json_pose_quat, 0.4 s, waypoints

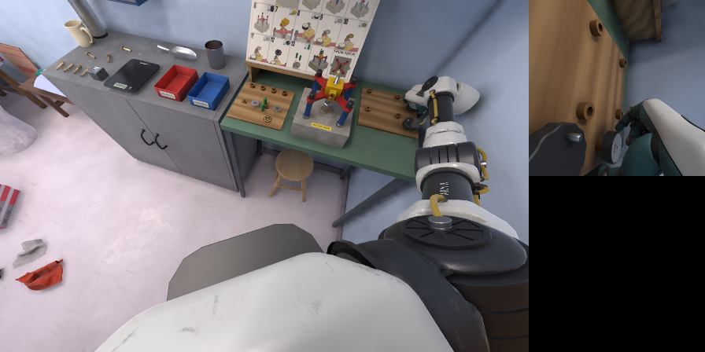R 478 -794 857, 16 -63 -76, 97 24 0, 34, tips 15 13 124, 15 81 125, 6 43 75, -10 40 66, -21 39 59. Base. Camera 87 -27 1384, 44 -15 -89, -30 -95 2
{"arm": {"position": [0.478, -0.794, 0.857], "rotation": [0.272, 0.578, 0.740, -0.211], "gripper": 0.034, "thumb": [0.015, 0.013, 0.124], "index": [0.015, 0.081, 0.125], "middle": [0.006, 0.043, 0.075], "ring": [-0.010, 0.040, 0.066], "little": [-0.021, 0.039, 0.059]}, "base": [0.000, 0.000, 0.000]}

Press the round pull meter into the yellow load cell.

{"arm": {"position": [0.476, -0.792, 0.857], "gripper": 0.035, "thumb": [0.015, 0.012, 0.124], "index": [0.016, 0.081, 0.125], "ring": [-0.010, 0.040, 0.067]}, "base": [0.001, 0.000, 0.000]}
